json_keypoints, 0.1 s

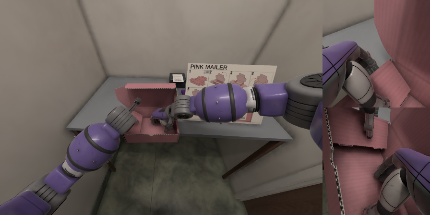R 518 35 17, 0 0 -100, 61 79 1, 62, tips 14 6 124, 21 84 125, 4 83 124, -13 85 122. L 530 184 56, 44 -23 -87, -42 -91 3, 54, tips 16 -7 124, 21 -78 126, 4 -76 126, -13 -77 122. Base. Head 4 44. Camera 183 5 475, 72 4 -69, 6 -100 0
{"right": {"points": [517.2, 34.6, 136.6, 492.5, 2.5, 16.4, 542.7, 67.7, 16.8], "thumb": [13.8, 6.3, 123.9], "index": [20.6, 83.8, 125.0], "middle": [4.1, 83.3, 124.4], "ring": [-12.8, 84.6, 121.7]}, "left": {"points": [476.5, 211.6, 160.2, 514.1, 150.1, 57.3, 545.3, 217.7, 55.2], "thumb": [15.7, -7.5, 124.1], "index": [20.5, -78.2, 125.5], "middle": [4.2, -75.7, 125.6], "ring": [-12.5, -77.0, 121.8]}, "base": [0.0, 0.0, 0.000], "head": [0.061, 0.766]}

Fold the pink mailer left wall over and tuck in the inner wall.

{"right": {"points": [516.1, 31.4, 117.9, 495.3, 4.3, -2.0, 536.5, 57.6, -2.3], "thumb": [14.7, 11.2, 124.6], "index": [21.3, 82.8, 125.8], "middle": [4.1, 83.9, 124.7], "ring": [-12.7, 84.8, 121.8]}, "left": {"points": [475.5, 202.1, 152.3, 523.1, 155.2, 46.9, 547.6, 218.9, 51.8], "thumb": [14.7, -8.5, 124.7], "index": [20.5, -73.2, 125.6], "middle": [4.2, -69.7, 125.6], "ring": [-12.6, -72.0, 121.8]}}
